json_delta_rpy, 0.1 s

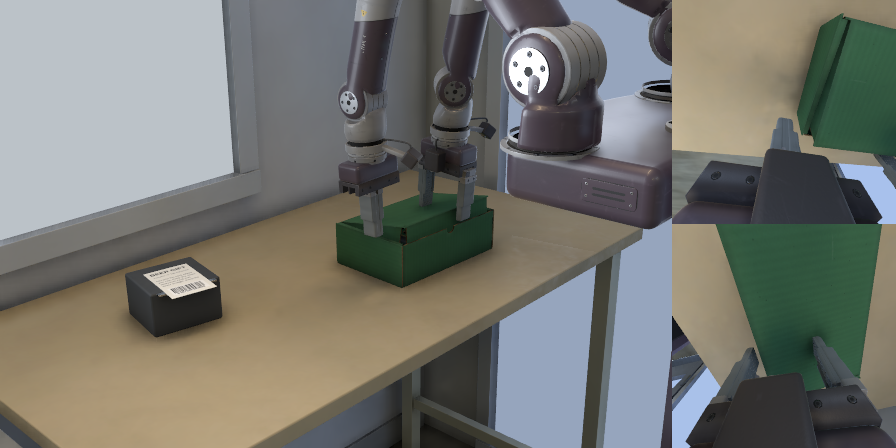R 403 -23 886, 7 0 -100, 100 -4 7, 79. L 406 165 895, -6 -3 -100, -5 -100 3, 0. Base. Camera -543 1196 1426, 67 -66 -35, -71 -70 -3

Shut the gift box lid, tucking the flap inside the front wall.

{"right": {"position": {"x": -1.3, "y": 0.3, "z": -3.8}, "rotation": {"roll": -0.1, "pitch": 0.9, "yaw": 0.0}, "grip": 0.88}, "left": {"position": {"x": -0.2, "y": 14.0, "z": 13.6}, "rotation": {"roll": 0.4, "pitch": -0.8, "yaw": 0.0}, "grip": 0.27}}
